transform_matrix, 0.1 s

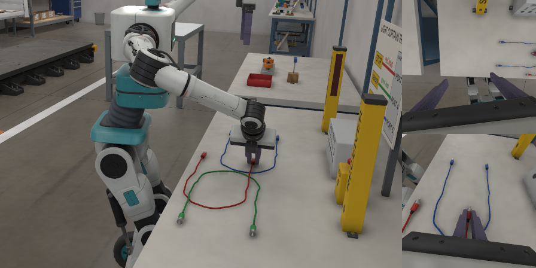R 431 -367 18, 14 63 -77, 98 -22 0, 13. L 423 122 327, 0 0 -100, 0 -100 0, 128. Base. Camera 239 -1685 573, 1 94 -34, 100 0 5
right matrix: 0.166 0.976 0.139 0.431 0.747 -0.217 0.628 -0.367 0.643 0.000 -0.766 0.018; gripper: 0.013
left matrix: 1.000 0.000 0.001 0.423 0.000 -1.000 0.000 0.122 0.001 0.000 -1.000 0.327; gripper: 0.128
base: 0.000 0.000 0.000

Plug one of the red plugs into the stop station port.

right matrix: 0.173 0.974 0.145 0.432 0.746 -0.225 0.627 -0.370 0.643 0.000 -0.766 0.037; gripper: 0.000
